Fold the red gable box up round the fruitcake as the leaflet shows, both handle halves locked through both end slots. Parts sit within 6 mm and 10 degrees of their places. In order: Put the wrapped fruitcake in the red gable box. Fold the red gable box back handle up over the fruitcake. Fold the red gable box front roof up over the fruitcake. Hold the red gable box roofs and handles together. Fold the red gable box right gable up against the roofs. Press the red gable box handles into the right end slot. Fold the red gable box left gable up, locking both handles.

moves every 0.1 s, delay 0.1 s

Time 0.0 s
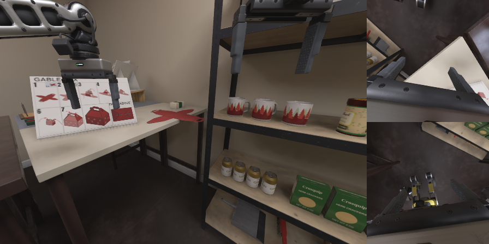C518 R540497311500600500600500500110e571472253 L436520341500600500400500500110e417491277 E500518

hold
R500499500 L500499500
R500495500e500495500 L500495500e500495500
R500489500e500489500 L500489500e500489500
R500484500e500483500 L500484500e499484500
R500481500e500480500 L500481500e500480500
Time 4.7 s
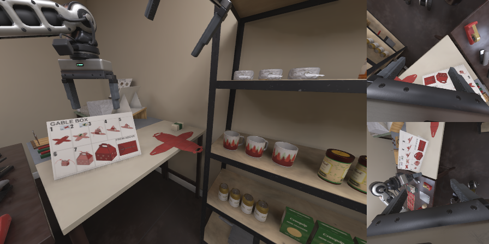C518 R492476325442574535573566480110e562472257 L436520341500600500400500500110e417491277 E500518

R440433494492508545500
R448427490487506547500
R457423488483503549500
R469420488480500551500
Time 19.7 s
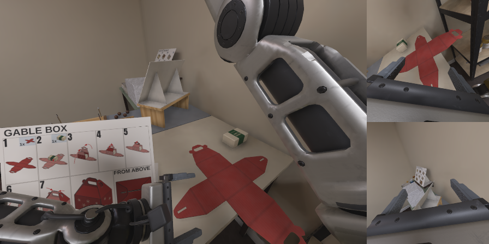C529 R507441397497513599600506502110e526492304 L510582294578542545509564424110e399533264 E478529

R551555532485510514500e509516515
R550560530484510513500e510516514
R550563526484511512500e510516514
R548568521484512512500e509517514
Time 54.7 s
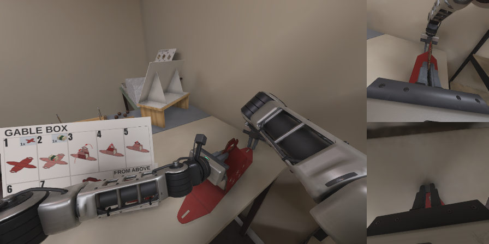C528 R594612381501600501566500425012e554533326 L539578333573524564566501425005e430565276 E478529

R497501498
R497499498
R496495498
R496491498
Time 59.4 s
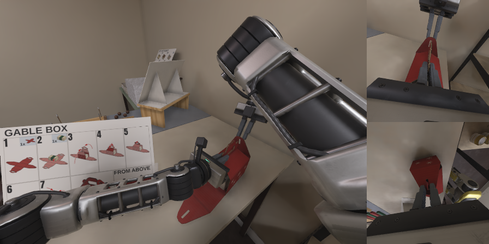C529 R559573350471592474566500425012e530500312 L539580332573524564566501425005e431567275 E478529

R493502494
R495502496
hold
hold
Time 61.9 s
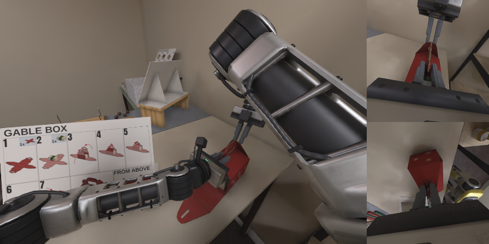C529 R554575345470592473566499425012e526499309 L539580332573524564566501425016e430566275 E478529

hold
L498500497499500501500
L488500489498500502500
L477499482496500503500
L473499478491500509500
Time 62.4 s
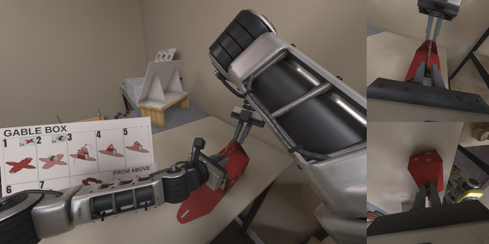C529 R554575345470592473566499425012e525499309 L536580329572527564566500425016e428565275 E478529

L473500477486500516500
L473502476483500520500
Re500500500 L471504475482500520500e492437503
L470506474483500520500
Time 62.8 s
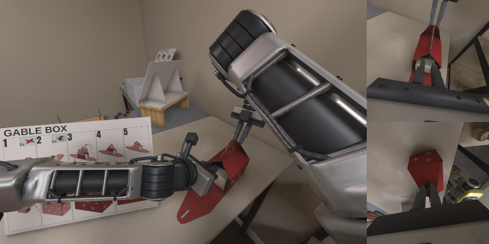C529 R554575345470592473566499425012e526499309 L524580319563555555566500425016e419544277 E478529

L470507474483500520496
L471508474482500520500
L471510474482500520500
L471514474482501520500
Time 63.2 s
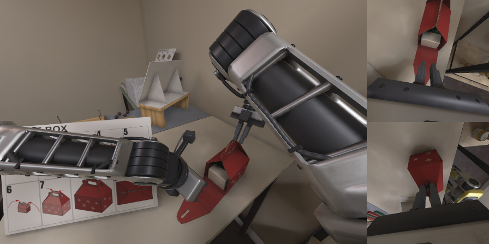C529 R554575345470592473566499425012e526499309 L511583308543582538566500425012e418524276 E478529

L472517475482501520500
L474521477482500520500
L478525480483500520500
L484527485485500518500
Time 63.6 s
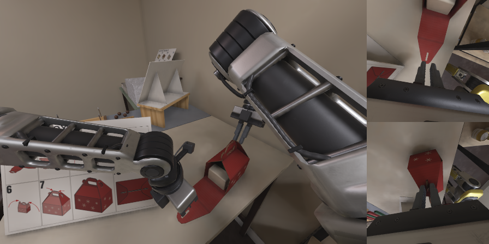C529 R554575345470592473566499425012e526499309 L500591298517598514566500425012e421519276 E478529

L489526490488500514500
L494522495493500508500
L497517498
L499509500
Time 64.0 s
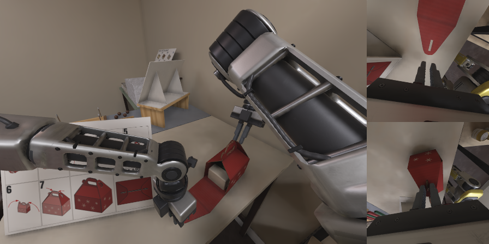C529 R554575345470592473566499425012e525499309 L495602294500600500566500425012e429523279 E478529

hold
L501500500
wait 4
L499510500
L498520500e502508502
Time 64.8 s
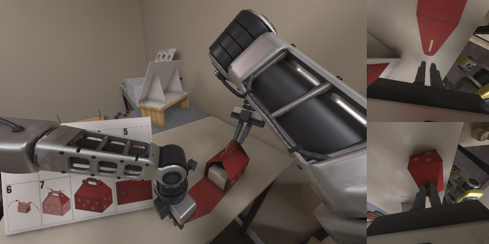C529 R554575345470592473566499425012e526499309 L496603294500600500566500425012e429524280 E478529

L498521500
L500516501
L502511502
L503506503
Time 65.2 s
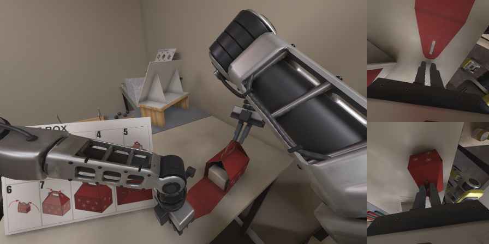C529 R554575345470592473566499425012e526499309 L495611294500600500566500425012e430528281 E478529

L504502504
L506501505
L505501504
L504500503
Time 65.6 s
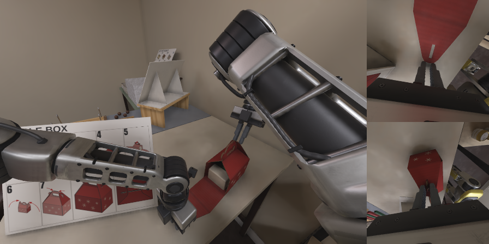C529 R554575346471592473566499425012e526499310 L496612295500600500566500425012e432529281 E478529

L503497503
L503494503
L502490502
L503486502
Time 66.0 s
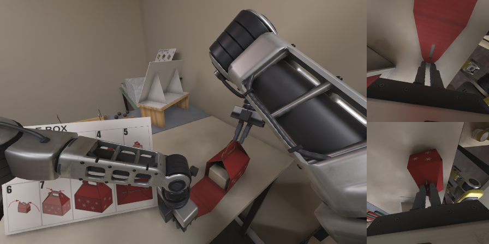C529 R554575346471592473566499425012e526499309 L497611296499600499566500425012e432529281 E478529

L503483503
L504481504
L504482504
L503486503e500489498
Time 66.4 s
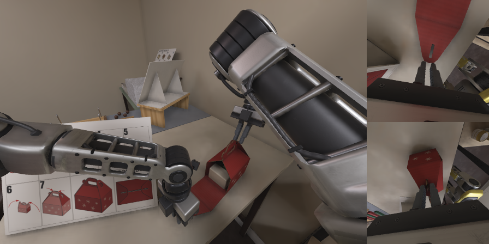C529 R554575346471592474566499425012e526499309 L498605296499600499566500425012e432526281 E478529

L498495499
L493505495
L491514492
L492518493
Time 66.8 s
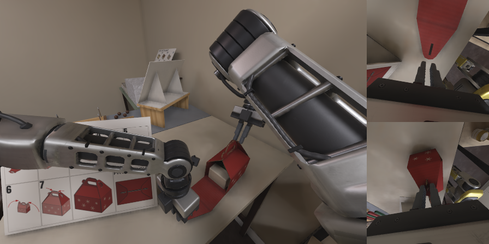C529 R554575346471592473566499425012e526499309 L497603296500600500566500425012e431524280 E478529

L496519496
L500517500
L504511503
L507501506
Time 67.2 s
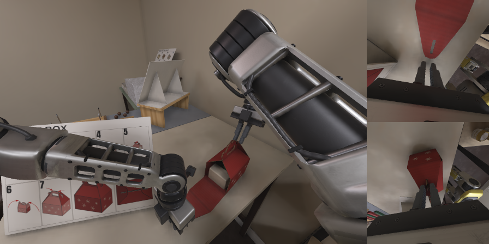C529 R554575346471592473566499425012e526499309 L495610294500600500566500425012e430528281 E478529

L506489506501500498500
L505478505503500497500
L507469506506500494500e492483495
L511464510508500491500e489480493
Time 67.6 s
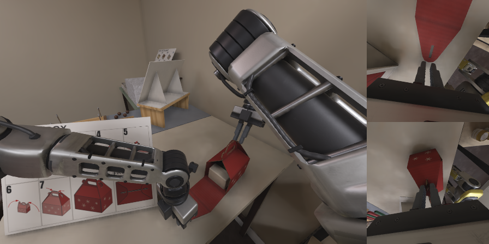C529 R554575346471592473566499425012e526499309 L498607296502600502566500425012e430527281 E478529

L516462514509500489500e492483494
L520462517509500489500e495486495
L524464522510500489500
L528466525510500488500
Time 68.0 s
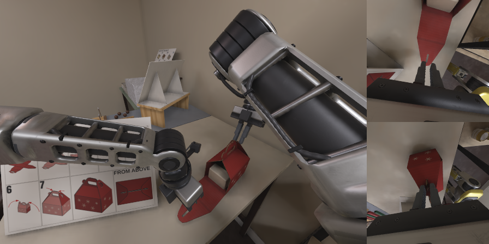C529 R554575346470592473566499425012e526499309 L504591302517598515566500425012e427519278 E478529

L530471526510500489500
L530477526510500490500
L530483526508500490500e514500504
L528487524507500491500
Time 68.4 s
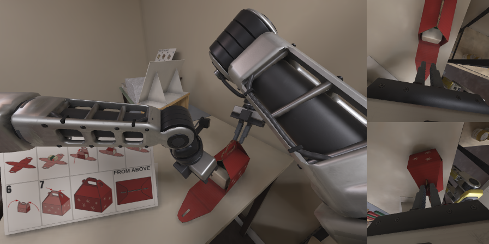C529 R554575346470592473566499425012e526499309 L517578313532590529566500425012e430518279 E478529

L524490521507500493500
L521493517506500494500
L517496515504500495500
L514499512503500497500
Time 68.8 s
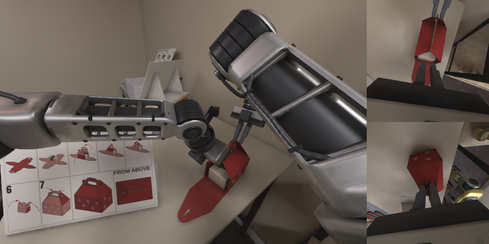C529 R554575346470592473566499425012e526499309 L528573322541583537566500425012e436519280 E478529

L510500509
L507501506
L506501506
L508501507500500499500
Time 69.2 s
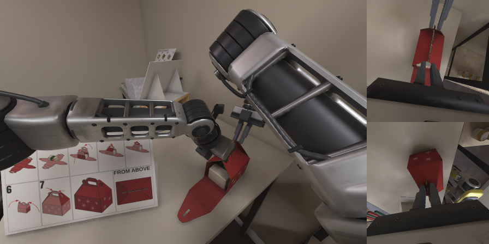C529 R554575346470592473566499425012e526499309 L532573327544581539566500425012e441521281 E478529

L507502506
L506503504
L505503504
L504503505
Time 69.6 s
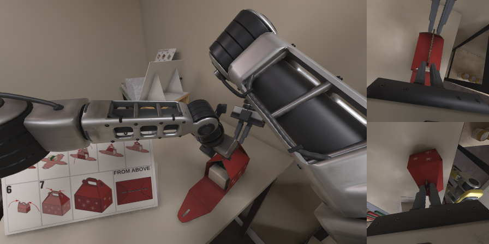C529 R554575346470592473566499425012e526499309 L535574329544581539566500425012e444523282 E478529

L504503504
L503502502
hold
L500500501
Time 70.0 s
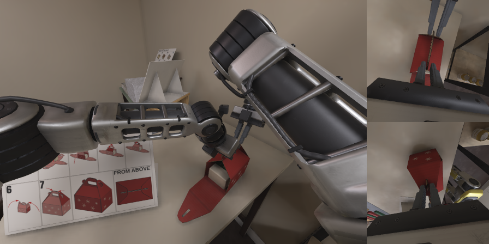C529 R554575346470592473566499425012e526499309 L537575331544581539566500425012e446524283 E478529

hold
hold
L489501489498500503500
L476502478495500506500e484489497
L466504471492500509500e478487495
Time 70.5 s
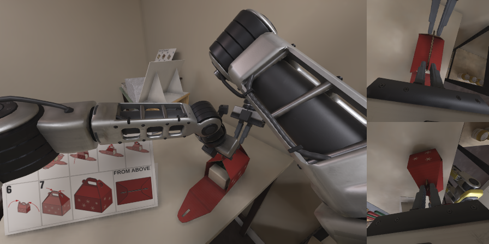C529 R554575345470592473566499425012e525499309 L535576329543582538566500425012e445523282 E478529

L461507467491500510500e476488494
L460509465490500511500e476489493
L460512465489500512500
L461517465489500512500
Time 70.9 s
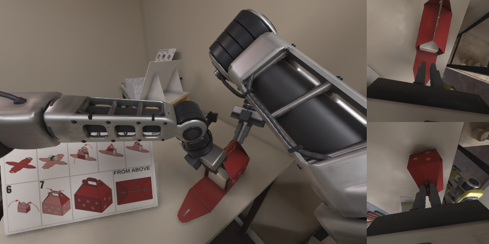C529 R554575346471592473566499425012e526499309 L520578316531591527566500425012e435518280 E478529

L462522466490500512500
L465528469490500512500e488502497
L469533473490500511500e493504499
L475534479491500510500
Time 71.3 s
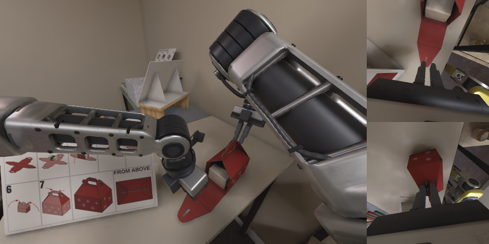C529 R554575346471592473566499425012e526499309 L504587301515598513566500425012e427518278 E478529

L482533485492500509500
L490526491494500507500
L495518495496500505500
L498509498
